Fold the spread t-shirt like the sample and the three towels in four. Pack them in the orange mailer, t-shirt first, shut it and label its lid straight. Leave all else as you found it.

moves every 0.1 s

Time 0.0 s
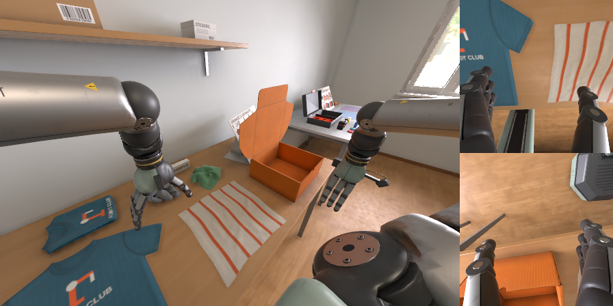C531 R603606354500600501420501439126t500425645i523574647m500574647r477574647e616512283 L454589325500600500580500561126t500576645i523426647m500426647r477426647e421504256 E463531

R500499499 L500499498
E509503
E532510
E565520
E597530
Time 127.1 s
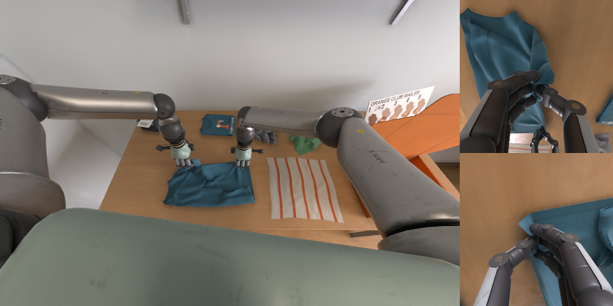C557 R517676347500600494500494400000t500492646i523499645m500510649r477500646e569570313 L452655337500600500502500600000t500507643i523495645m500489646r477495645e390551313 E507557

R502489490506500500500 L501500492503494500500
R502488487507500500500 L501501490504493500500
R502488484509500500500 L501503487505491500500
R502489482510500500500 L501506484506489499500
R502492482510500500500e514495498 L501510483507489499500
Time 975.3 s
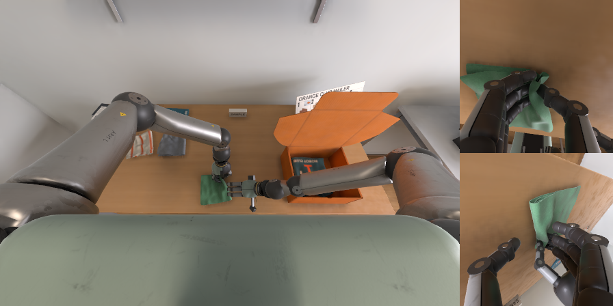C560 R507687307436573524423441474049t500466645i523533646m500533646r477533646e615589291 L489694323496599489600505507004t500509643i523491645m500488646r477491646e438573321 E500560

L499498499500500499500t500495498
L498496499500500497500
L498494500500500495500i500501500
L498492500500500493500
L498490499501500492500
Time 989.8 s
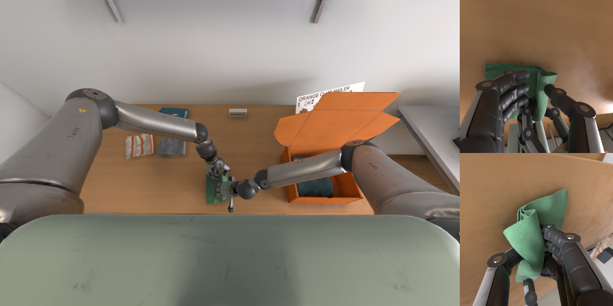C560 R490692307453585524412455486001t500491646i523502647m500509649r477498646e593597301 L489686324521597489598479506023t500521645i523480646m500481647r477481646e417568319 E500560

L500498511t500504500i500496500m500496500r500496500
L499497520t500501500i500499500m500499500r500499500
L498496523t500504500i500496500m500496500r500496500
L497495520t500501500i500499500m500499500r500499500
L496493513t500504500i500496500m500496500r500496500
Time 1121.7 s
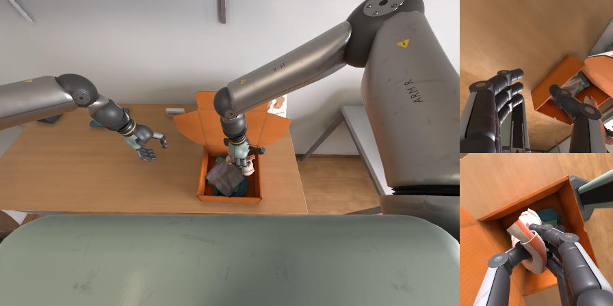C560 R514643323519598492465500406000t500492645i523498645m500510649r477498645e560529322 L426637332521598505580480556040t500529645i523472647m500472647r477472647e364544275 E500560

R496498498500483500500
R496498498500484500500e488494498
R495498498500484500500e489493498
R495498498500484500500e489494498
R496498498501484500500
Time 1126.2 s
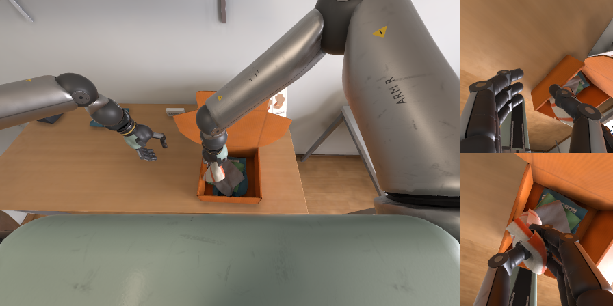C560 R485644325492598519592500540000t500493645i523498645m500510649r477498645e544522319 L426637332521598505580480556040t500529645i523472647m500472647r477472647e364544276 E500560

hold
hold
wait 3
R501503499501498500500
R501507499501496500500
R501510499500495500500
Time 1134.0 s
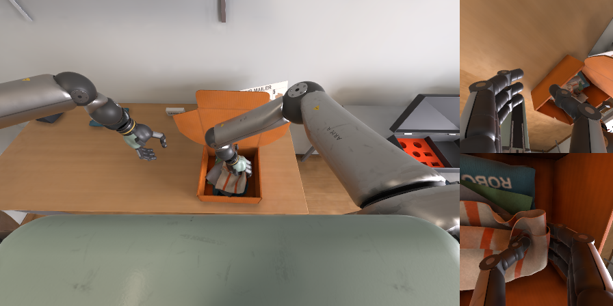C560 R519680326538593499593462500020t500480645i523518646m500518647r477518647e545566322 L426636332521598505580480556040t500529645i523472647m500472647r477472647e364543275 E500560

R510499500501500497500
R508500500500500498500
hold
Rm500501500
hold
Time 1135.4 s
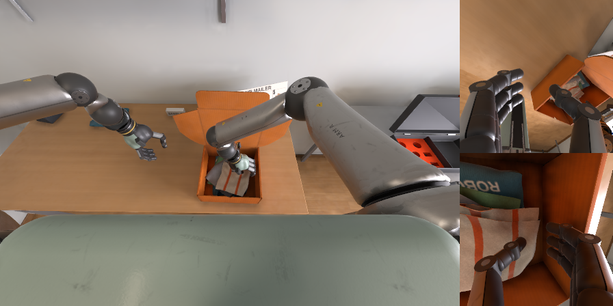C560 R522677326540591500591460500031t500475645i523524646m500524646r477523647e546563322 L426636332521598505580480556040t500529645i523472647m500472647r477472647e364544275 E500560

R502470498501504504500t500498500i500501500m500501500r500502500e508467506
R503466496502506506500i500502500m500502500e519467506
R504463494503508508500e530469505
R506464494503511509500t500498500i500502500m500502500r500502500e535470502
R509470493503513508500e528470499
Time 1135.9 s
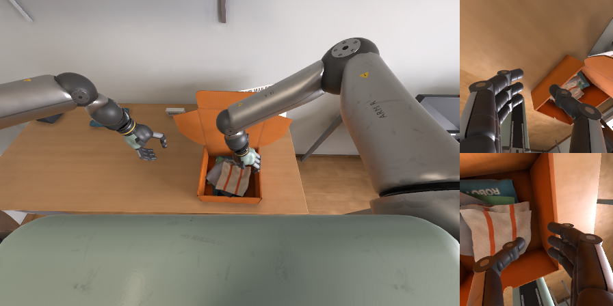C560 R523658324527596500595473483035t500473645i523526646m500526646r477526647e559545325 L426636332521598505580480556040t500529645i523472647m500472647r477472647e364544275 E500560

R512473492503514507500t500497500i500502500m500502500r500503500e529472497
R514473492503515507500t500499500i500501500m500501500r500501500
R515474493503515508500t500497500i500503500m500503500r500503500
R517476495503515507500t500499500i500501500m500501500r500501500
R518476497502515506500t500497500i500503500m500503500r500503500
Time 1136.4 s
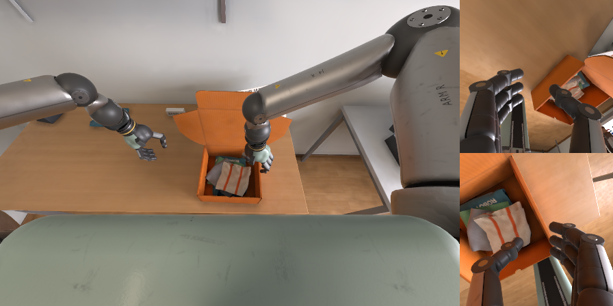C560 R530644321514599500589488456040t500470645i523528646m500528647r477528647e579534321 L426636332521598505580480556040t500529645i523472647m500472647r477472647e364544275 E500560

R518476498501515505500t500499500i500501500m500501500r500501500
R519477500500516504500t500497500i500503500m500503500r500503500
R520477502501516504500t500499500i500501500m500501500r500501500
R521477504501516504500t500496500i500504500m500504500r500503500
R523479504501516504500t500499500i500501500m500501500r500501500
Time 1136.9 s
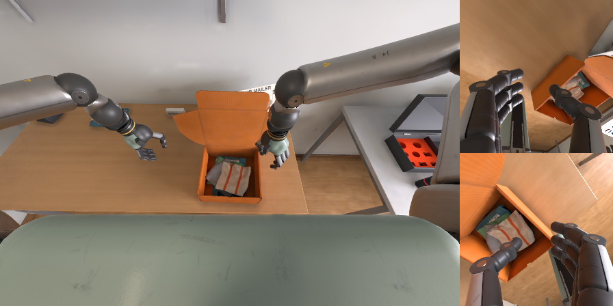C560 R540631323505600499572496431046t500468645i523531646m500531647r477531647e599527312 L426636332521598505580480556040t500529645i523472647m500472647r477472647e364544275 E500560

R523481505501515503500t500496500i500503500m500503500r500503500
R521483505501513503500t500499500i500501500m500501500r500501500
R516487505500510503500t500497500i500503500m500503500r500503500
R512491504500507502500e513495489
R506495502
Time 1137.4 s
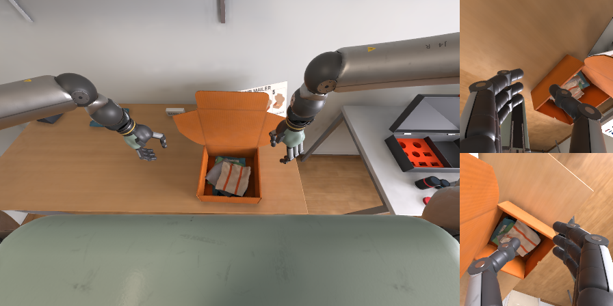C560 R549624326500600500557500418051t500465645i523534646m500534647r477534647e612525303 L425637332521598505580480556040t500529645i523472647m500472647r477472647e363544276 E500560

hold
hold
R501499499
B499500500
B492500500
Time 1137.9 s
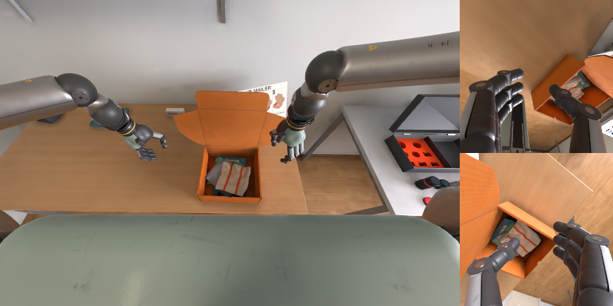C560 R549624325500600500557500418052t500464645i523534646m500534647r477534647e612524302 L426637332521598505580480556040t500529645i523472647m500472647r477472647e363544275 E500560

B478498499
B463497499
B451496498
B445495498
B445495498
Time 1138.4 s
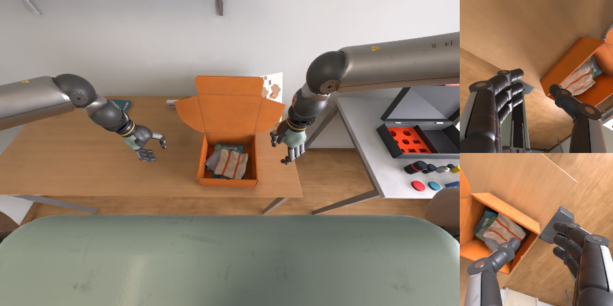C560 R549624324500600500557500418052t500464645i523534646m500534647r477534647e613524302 L426636331521598505580480556040t500529645i523472647m500472647r477472647e363544274 E500560

B450495498
B459496498
B473498499
B488499500
hold
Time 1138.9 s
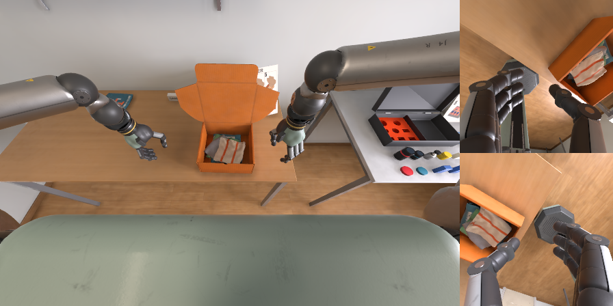C560 R549624327500600500557500418052t500464645i523534646m500534647r477534647e612525305 L425636334521598506580480556040t500529645i523472647m500472647r477472647e363544278 E500560

hold
hold
hold
hold
hold
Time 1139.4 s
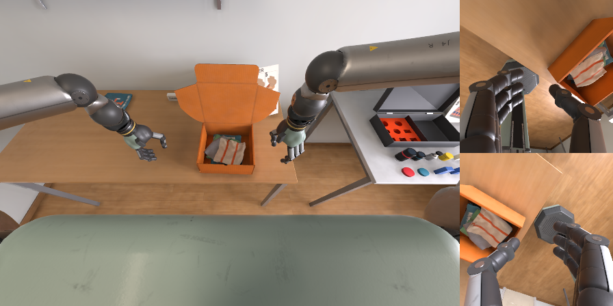C560 R549624325500600500557500418052t500464645i523534646m500534647r477534647e612524302 L426637332521598505580480556040t500529645i523472647m500472647r477472647e363544275 E500560

hold
hold
hold
R501496504500501501500 L501495504499498499500
R502492509500503502500 L502489508498496499500t500501500
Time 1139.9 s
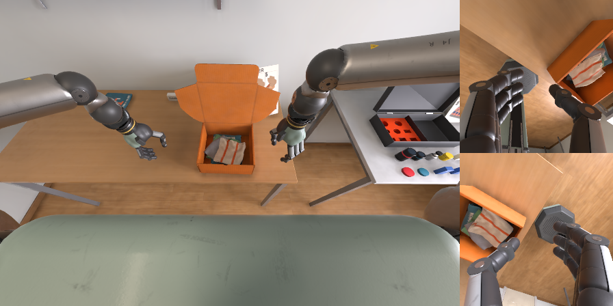C560 R549623327499600500556500417052t500464645i523534646m500534647r477534647e613524302 L426635333522598504579480558040t500529645i523472647m500472647r477472647e364544276 E500560

R503488514499505502500 L503484514497494498500
R503486518499506503500 L503481518497492497500i500499500m500499500
R503485524499507504500 L502480523496491497500
R503485526499507504500 L502479526496490497500t500501500r500499500
R504485527499507504500 L503479526495490496500
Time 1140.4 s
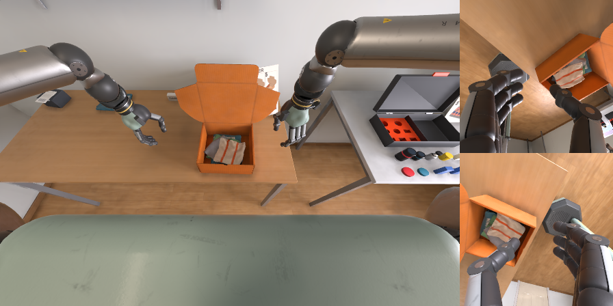C560 R550616339492600498546502411052t500464645i523534646m500534647r477534647e614523301 L427625346527596501567481571042t500530645i523471647m500471647r477471647e367540282 E500560

R504486527499508504500 L503481525495490496500
R503486527499508504500 L503482526496489497500t500501500i500499500m500499500
R503488526499507504500e492496505 L503483526496489497500
R504490527500508504500 L503484526495490496500t500501500r500499500
R504491528500508504500i500499500m500499500r500499500 L503487526495490496500e520492522
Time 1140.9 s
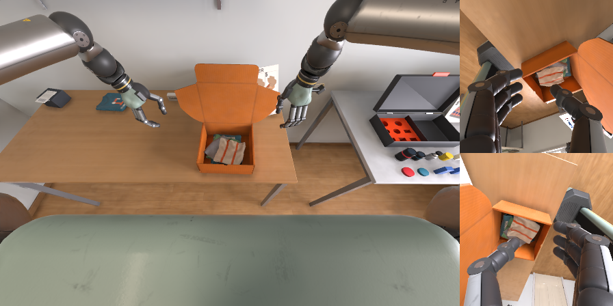C560 R552610353485599498533503406052t500464645i523534646m500534647r477534647e612522302 L428617359533594498552483584043t500531645i523470647m500470647r477471647e375537292 E500560

R503493528499507504500 L503489527496490496500t500502500i500499500m500499500e521489521
R503494528499508504500 L503489528496490497500t500501500e524488522
R504496528499508504500 L502491527495489497500t500502500i500498500m500498500r500498500
R504498529499508504500 L503492528495489496500t500501500i500499500m500499500r500499500
R504499529499508504500 L503495528495489496500t500501500i500498500m500499500r500498500e529498523
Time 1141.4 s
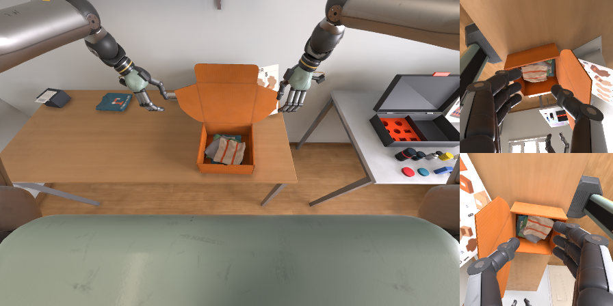C560 R554607370477597498519502402052t500464645i523534646m500534647r477534647e605523307 L429612375540592497533489594046t500532645i523469647m500469647r477469647e387533303 E500560

R504498530499509505500t500501500 L503495528495488496500i500499500e533498524
R504499529499509505500 L502494528495488496500t500501500i500499500m500499500e538503526
R504499529500509504500 L503496528495489497500e547506529
R503499527500508504500 L503498526496489497500t500502500i500499500m500498500r500499500
R503498525500507504500 L503497523497490497500
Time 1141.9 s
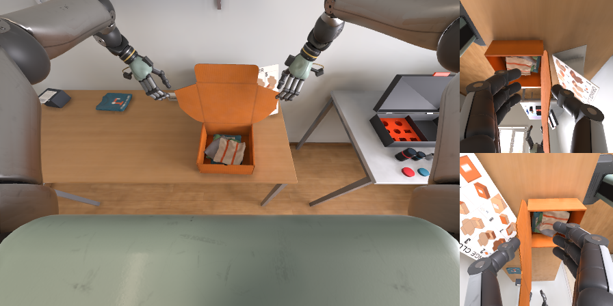C560 R556607388468595500501501400051t500465645i523534646m500534647r477534647e596526313 L431610392548588497509498600048t500534645i523468647m500468647r477468647e407534315 E500560

R502499519499505503500 L502498518497492497500
R501499512499504502500 L502497511498495498500
R500498505 L501498504
L500499498e508507503
hold
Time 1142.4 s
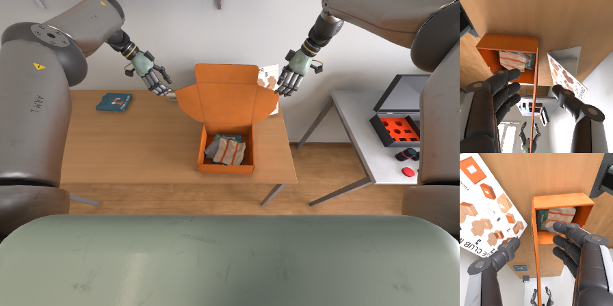C560 R556607393466594501497499400051t500465645i523534646m500534647r477534647e589528316 L431610397550586498503501600050t500534645i523468647m500467647r477468647e419538320 E500560

hold
hold
hold
L501500496
R499500497
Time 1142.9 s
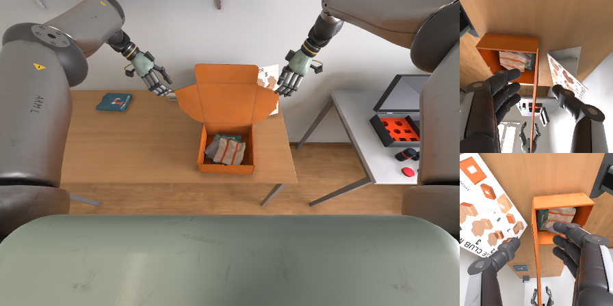C560 R556607393466594501497499400051t500465645i523534646m500534647r477534647e589528316 L431610397550586498503500600050t500534645i523468647m500467647r477468647e419539320 E500560

R499500496
hold
hold
hold
R500502498i500499500m500499500r500499500 L502502496
R500503499t500501500m500498500r500498500 L504505496t500499500i500501500m500501500r500501500
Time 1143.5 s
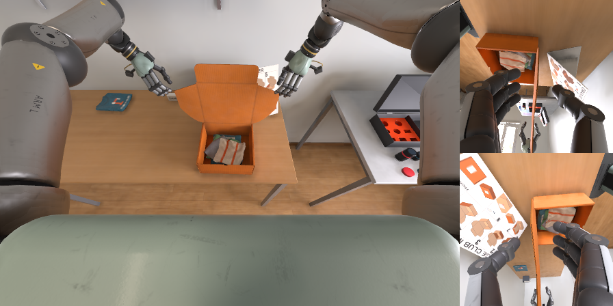C560 R556607393466594501497500400051t500465645i523534646m500534647r477534647e589529316 L431610397550587498503500600050t500534645i523468647m500467647r477468647e418539320 E500560

R500505499t500504499 L505508497
R499506499t500502500i500499500 L506509497t500498500m500502500
R498508499t500503500i500499500m500499500r500498500 L508511497
R498509499t500506499i500496500m500497500r500496499 L509512497t500498500i500502500m500502500r500502500
R498510499t500501500i500497500m500498500r500498500 L509512496t500497499r500503499
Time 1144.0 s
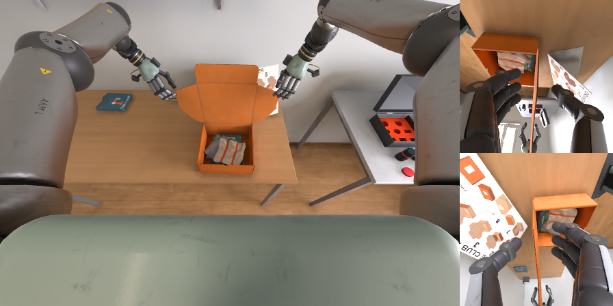C560 R555611394466594501497499400046t500468645i523532647m500531647r477531647e588531317 L435616397550586498504500600047t500533645i523469647m500469647r477469647e419542321 E500560

R497510499t500503500i500498500m500498500r500498500 L508512496t500493499i500504499m500504499r500505499
R496511498t500507498i500496499m500496499r500495499 L508512496t500497500i500503500m500503500r500503500e507512503
R496511497t500503500i500497500m500497500r500497500 L508512497t500497500r500502500e508512503
R496511497t500501500i500499500m500499500r500499500 L508511496t500500501i500501500e508511502
R496509498t500504500i500498500m500497500r500498500 L507509496
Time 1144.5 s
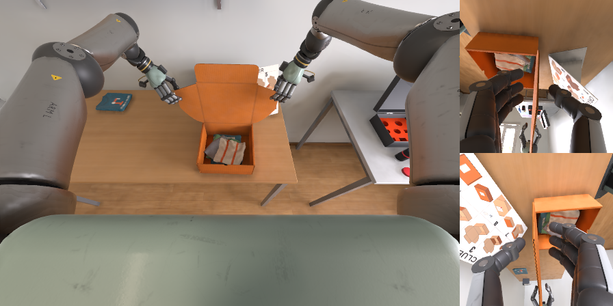C560 R554617394466594501497499400037t500473644i523528646m500528646r477527646e587535318 L439622397550586498504501600039t500529645i523472647m500472647r477472647e421546321 E500560

R496507498t500500501i500498500m500498500 L506507496t500496499i500503499m500503499r500503499
R497505497t500502500i500499500 L503505496t500498500i500502500m500502500r500501500
Rt500507498i500496499m500496499r500496499 L502502496t500496499r500501500
R500500497t500499500i500499500m500499500r500500501 Lt500492498i500504499m500504499r500504499
Lt500499500i500501500m500501500r500501500
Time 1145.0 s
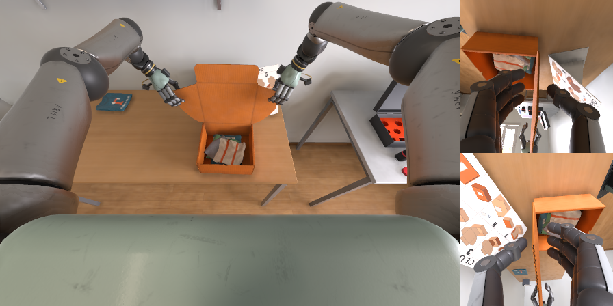C560 R552620394466594501497500400029t500477644i523525646m500524646r477524646e587536318 L441626397550586498504500600033t500525644i523475646m500474647r477474646e422548322 E500560

Rt500499502i500500501m500500501r500500501 Li500501500m500501500
Rt500503501i500496501m500496501r500495500 Lt500499501i500503501m500504501r500503501
Li500504500
Ri500495500m500496500 Li500504500r500504500
Rt500505499i500498499m500497499r500497499 Lt500497500i500501500m500502500r500501500
